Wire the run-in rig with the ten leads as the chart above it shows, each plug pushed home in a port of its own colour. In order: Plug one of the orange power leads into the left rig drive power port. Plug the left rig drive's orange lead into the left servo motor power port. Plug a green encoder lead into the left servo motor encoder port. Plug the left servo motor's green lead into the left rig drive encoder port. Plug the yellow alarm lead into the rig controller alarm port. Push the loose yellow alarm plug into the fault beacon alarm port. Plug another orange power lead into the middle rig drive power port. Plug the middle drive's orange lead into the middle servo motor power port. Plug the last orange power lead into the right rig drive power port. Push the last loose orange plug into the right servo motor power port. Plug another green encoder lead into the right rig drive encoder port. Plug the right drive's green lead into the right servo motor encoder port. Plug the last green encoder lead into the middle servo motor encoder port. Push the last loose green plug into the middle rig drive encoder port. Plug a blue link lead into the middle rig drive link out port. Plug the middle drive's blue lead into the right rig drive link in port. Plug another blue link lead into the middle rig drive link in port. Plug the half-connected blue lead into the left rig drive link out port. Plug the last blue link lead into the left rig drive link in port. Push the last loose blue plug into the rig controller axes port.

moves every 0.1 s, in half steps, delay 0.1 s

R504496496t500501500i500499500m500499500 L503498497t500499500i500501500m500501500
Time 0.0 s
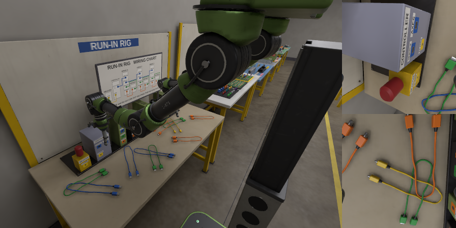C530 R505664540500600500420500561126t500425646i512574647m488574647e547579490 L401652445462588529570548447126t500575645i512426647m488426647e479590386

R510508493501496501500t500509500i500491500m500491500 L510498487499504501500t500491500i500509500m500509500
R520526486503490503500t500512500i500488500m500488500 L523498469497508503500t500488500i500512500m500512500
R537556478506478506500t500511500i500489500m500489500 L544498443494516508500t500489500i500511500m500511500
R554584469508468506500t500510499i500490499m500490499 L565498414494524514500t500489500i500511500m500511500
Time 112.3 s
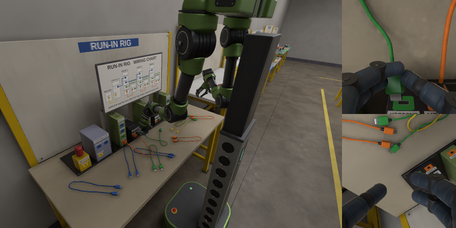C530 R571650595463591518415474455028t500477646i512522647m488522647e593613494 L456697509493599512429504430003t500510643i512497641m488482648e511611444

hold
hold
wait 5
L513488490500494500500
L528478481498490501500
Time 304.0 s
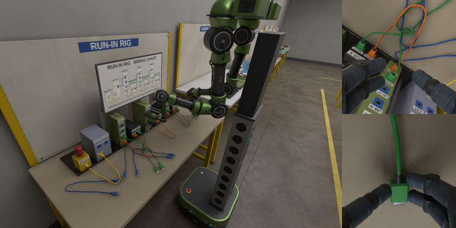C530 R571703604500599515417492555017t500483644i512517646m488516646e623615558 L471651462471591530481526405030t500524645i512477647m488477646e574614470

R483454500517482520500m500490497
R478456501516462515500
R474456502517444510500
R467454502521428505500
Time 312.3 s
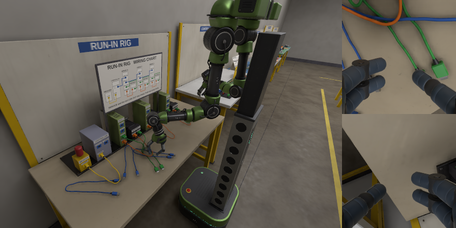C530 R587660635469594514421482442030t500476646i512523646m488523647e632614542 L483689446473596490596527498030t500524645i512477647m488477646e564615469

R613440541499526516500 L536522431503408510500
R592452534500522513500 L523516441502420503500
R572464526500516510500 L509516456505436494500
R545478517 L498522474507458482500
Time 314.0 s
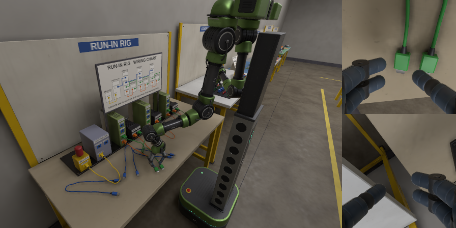C530 R605650642462591518415474454030t500476646i512523646m488523647e627614541 L486699435495599485586512550030t500524645i512477647m488477646e548615464

L494542499509504481500
L497538500506502485500t500497500i500505500m500504500
L500526500t500496500m500505500
L500516500i500506500
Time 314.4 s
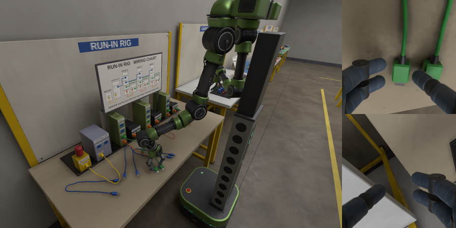C530 R605650642462591518415474454030t500476646i512523646m488523647e627614541 L485706435505599489588501548027t500523645i512479647m488478646e539613461

Lt500496500i500506499m500505500
Lt500496500i500505500m500505500
L506502501t500496500i500505500m500505500
Lt500498499i500502499m500502499
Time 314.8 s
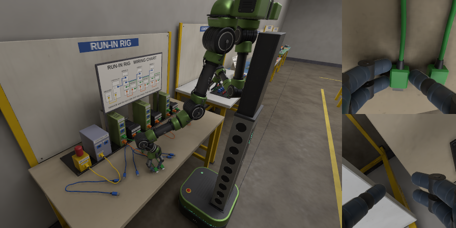C530 R605650642462591518415474454030t500476646i512523646m488523647e627614541 L485707434506599489588500548019t500519646i512484647m488483647e538613460

Lt500492497i500506498m500506498
Lt500485494i500511496m500511496
L504498499500500500500t500484493i500512495m500512495
L504482495498500507500i500513495m500513495
L502464486494500512500m500514495
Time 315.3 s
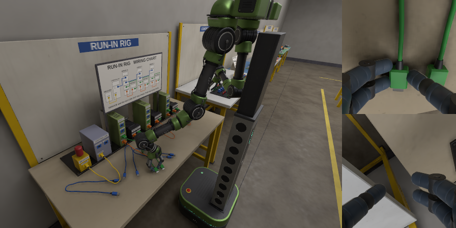C530 R605650642462591518415474454030t500476646i512523646m488523647e627614541 L485707435506599489588500548013t500516644i512487645m488483646e539613461

L501454467494500515500t500492498i500506499m500509497
L502456449494500515500
L503464433495500514500t500492497i500506498
L502470426494500512500t500491497
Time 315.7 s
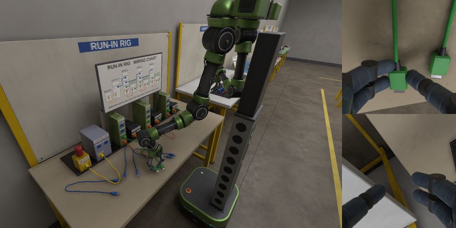C530 R605650642462591518415474454030t500476646i512523646m488523647e627614541 L485701429498599486587508548014t500516644i512487646m488483647e545614462

L501470424496500511500
L500468426494500509500
L500460433493504510500
L497450442488510511500
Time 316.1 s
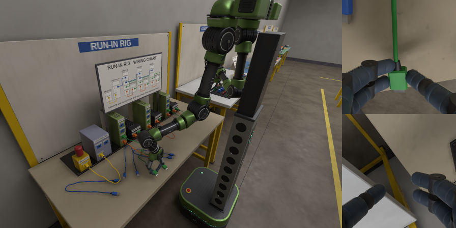C530 R605650642462591518415474454030t500476646i512523646m488523647e627614541 L485696418493598484587514548014t500516644i512487646m488483647e545614460

L494436452477526512500
L493422463464544515500t500490496i500507497m500510496
L489408476450558513500t500491497i500506498m500510497
L488400487440566512500t500489496i500508497m500511496
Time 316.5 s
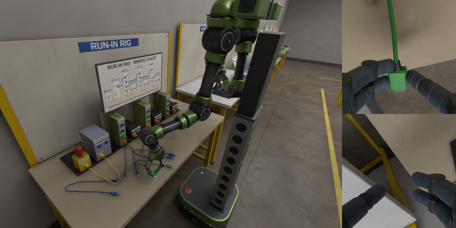C530 R605650642463591518415474454030t500476646i512523646m488523647e627614541 L483686410483595474591526532014t500516644i512487646m488483647e551615464

L484392492433568507500t500488495i500509497m500512496
L482386496431566504500t500486494i500510496m500514495
L476374495430564497500i500511496
L472360493436558490500
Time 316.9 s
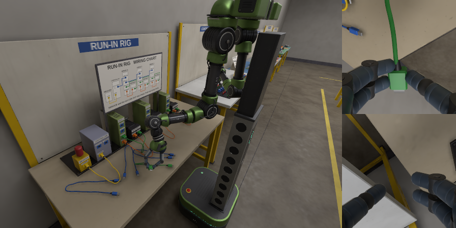C530 R605650642462591518415474454030t500476646i512523646m488523647e627614541 L480669408466581453594533488013t500515644i512487646m488483647e564615470

L470350490436554485500
L470344490440550482500
L471344491441542484500
L472342493444534489500
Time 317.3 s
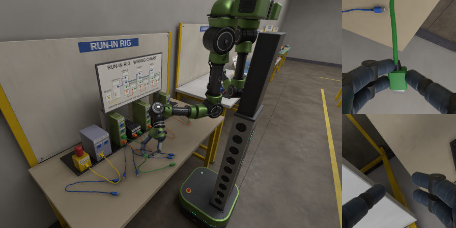C530 R605650642462591518415474454030t500476646i512523646m488523647e627614541 L475646406455566440586515452013t500515644i512487646m488483647e568615471

L475342493452520499500
L477342492460510507500
L480342493466504515500
L482342493470500520500
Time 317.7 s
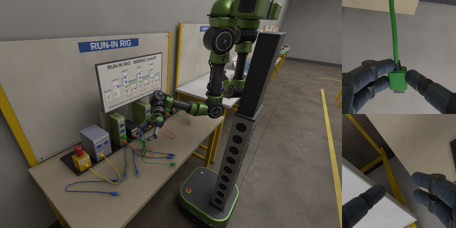C530 R605650642462591518415474454030t500476646i512523646m488523647e627614541 L471621405448550431580500440013t500515644i512487646m488483647e567615470

L486340495476500518500
L489340496481500514500t500489496i500509497m500512496
L495338496t500490496i500507497m500511496
L498340497t500491497m500510497
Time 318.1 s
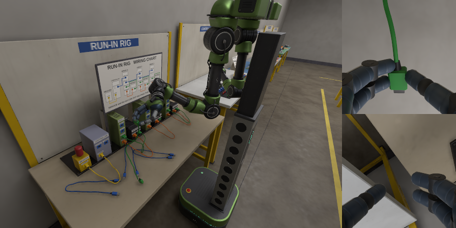C530 R605650642462591518415474454030t500476646i512523646m488523647e627614541 L469596404444537425580500440013t500516644i512487646m488483647e559615468

L502346499
L502358499
L502384499
L502410499
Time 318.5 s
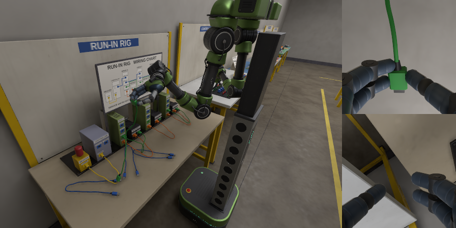C530 R605650642462591518415474454030t500476646i512523646m488523647e627614541 L468573404444535425580500440014t500516644i512487646m488483647e543614466

L504444499
L504470499
hold
hold
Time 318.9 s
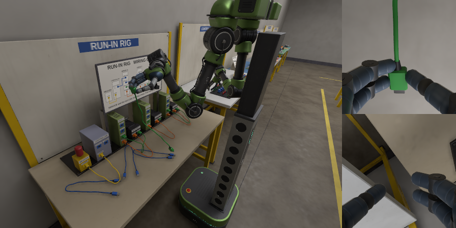C530 R605650642462591518415474454030t500476646i512523646m488523647e627614541 L468564404444535425580500440013t500516644i512487645m488483647e537613465

hold
hold
hold
hold
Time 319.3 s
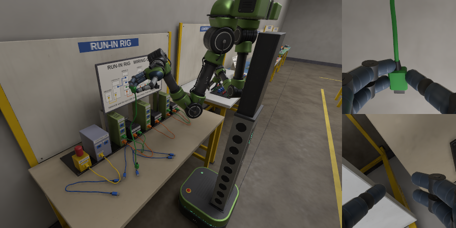C530 R605650642462591518415474454030t500476646i512523646m488523647e627614541 L468563404444535425580500440013t500516644i512487645m488483647e537613465

L504498499
hold
hold
hold
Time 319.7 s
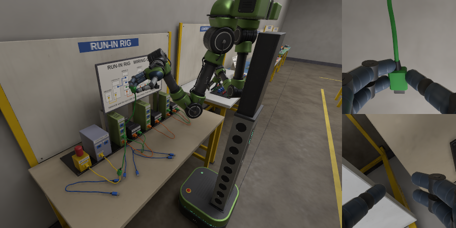C530 R605650642462591518415474454030t500476646i512523646m488523647e627614541 L468563404444535425580500440013t500516644i512487645m488483647e537613465

hold
hold
hold
hold
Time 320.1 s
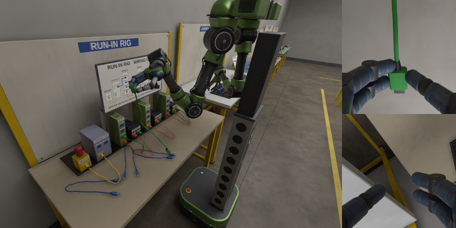C530 R605650642462591518415474454030t500476646i512523646m488523647e627614541 L468563404444535425580500440013t500516644i512487645m488483647e537613465

hold
hold
hold
hold
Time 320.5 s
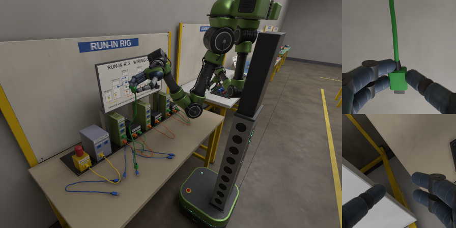C530 R605650642462591518415474454030t500476646i512523646m488523647e627614541 L468563404444535425580500440013t500516644i512487645m488483647e537613465

hold
hold
hold
hold
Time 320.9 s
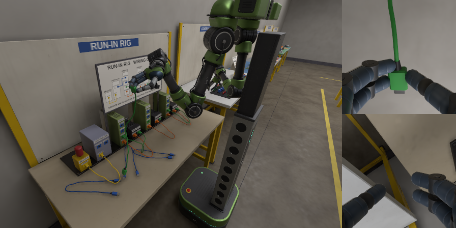C530 R605650642462591518415474454030t500476646i512523646m488523647e627614541 L468563404444535425580500440013t500516644i512487645m488483647e537613465

hold
hold
hold
hold
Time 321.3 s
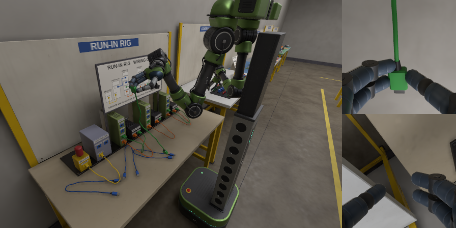C530 R605650642462591518415474454030t500476646i512523646m488523647e627614541 L468563404444535425580500440013t500516644i512487645m488483647e537613465

hold
hold
hold
hold
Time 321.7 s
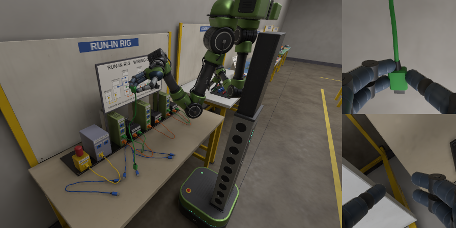C530 R605650642462591518415474454030t500476646i512523646m488523647e627614541 L468563404444535425580500440013t500516644i512487645m488483647e537613465

hold
hold
hold
hold
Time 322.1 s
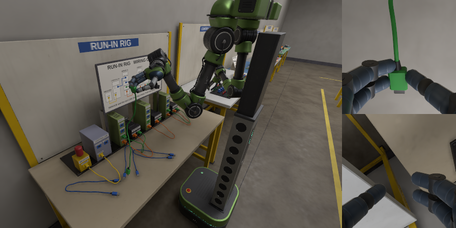C530 R605650642462591518415474454030t500476646i512523646m488523647e627614541 L468563404444535425580500440013t500516644i512487645m488483647e537613465

hold
hold
hold
hold
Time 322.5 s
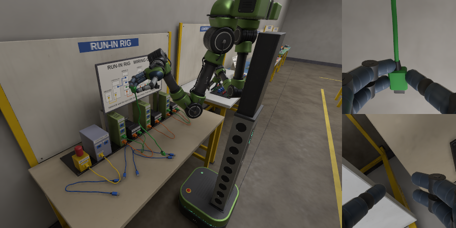C530 R605650642462591518415474454030t500476646i512523646m488523647e627614541 L468563404444535425580500440013t500516644i512487645m488483647e537613465

B497500500
B486499500
B471499500
B458498500
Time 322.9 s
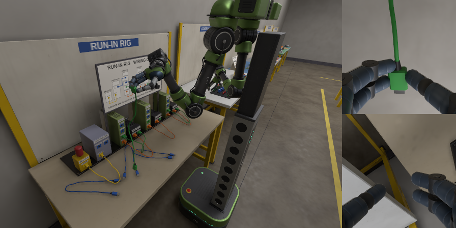C530 R607651641463591518415474454030t500476646i512523646m488523647e632614538 L469564403444535425580499440013t500516644i512487645m488483647e541613462

B456498501
B463498501
B479499500
hold
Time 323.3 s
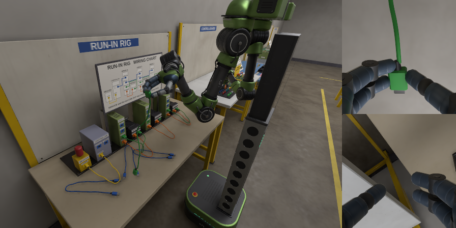C530 R623649629462590519415474454030t500476646i512523646m488523647e644614530 L488563391444535425580501440013t500516644i512487645m488483647e554613453

hold
hold
hold
L516496488
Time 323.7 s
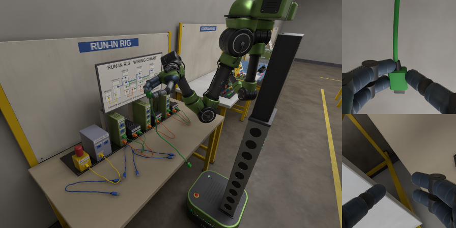C530 R620651632463591518415474454030t500476646i512523646m488523647e644614530 L483564395444535425580499440013t500516644i512487645m488483647e553613454

hold
hold
hold
hold
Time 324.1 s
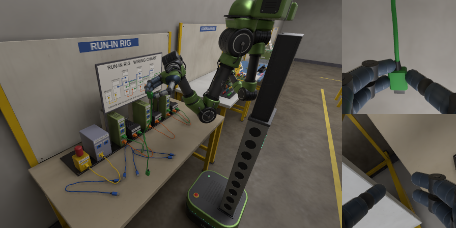C530 R622650630462591519415474454030t500476646i512523646m488523647e644614530 L486563392444535425580500440013t500516644i512487645m488483647e553613454

hold
hold
hold
hold
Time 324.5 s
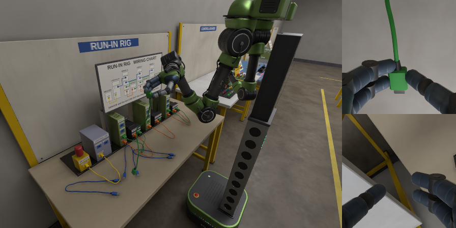C530 R621651631463591518415474454030t500476646i512523646m488523647e644614530 L484563393444535425580499440013t500516644i512487645m488483647e553613454

hold
hold
hold
hold
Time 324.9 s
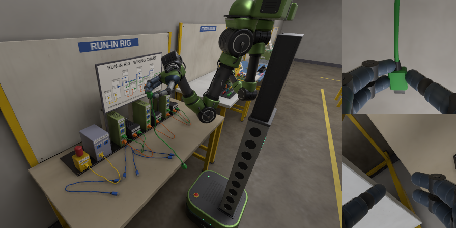C530 R622650631462591518415474454030t500476646i512523646m488523647e644614530 L485563393444535425580500440013t500516644i512487645m488483647e553613454

hold
hold
hold
hold
